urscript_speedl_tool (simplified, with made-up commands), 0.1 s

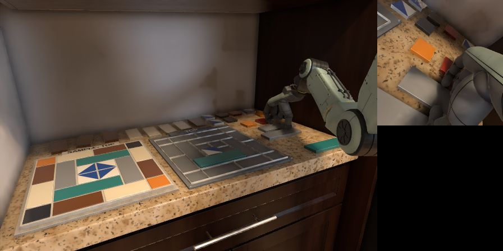R 339 336 933, 0 100 0, -40 0 92, 25, tips 22 25 129, 22 86 130, 8 52 87, -13 49 78. Base. Camera 341, -1 32 95, 100 3 0

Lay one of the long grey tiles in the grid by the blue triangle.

speedl(in_tool([-0.001, 0.003, -0.009, 0.00, 0.00, 0.00]), a=5)
rq_move(233)
set_thumb([0.000, 0.000, 0.000])
set_index([0.000, 0.000, 0.000])
set_middle([0.000, 0.001, -0.026])
set_ring([0.000, 0.001, -0.020])
set_base([0.000, 0.000, 0.00])
